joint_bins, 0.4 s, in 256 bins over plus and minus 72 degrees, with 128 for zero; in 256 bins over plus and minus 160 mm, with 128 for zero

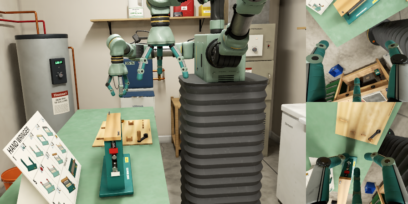R joints 88 18 -78 95 -137 127 46, 495 -38 277, 0 -1 -100, -97 26 0, 44, tips 0 -30 147, 25 15 147, -26 15 147. L joints 4 125 6 118 -84 99 -94, 319 418 423, 0 -1 -100, 0 -100 1, 142, tips 0 82 147, 71 -41 147, -71 -41 147. Torso joints 503. Base. Camera 390 1332 539, -4 -97 -22, -100 5 -3

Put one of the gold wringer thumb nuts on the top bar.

128 127 128 127 128 128 128 78 128 128 128 128 128 128 128 128 128 128 127 127 127 127 128 127 255 128 128 128 128 128 128 128 128 128 128 128 127 128
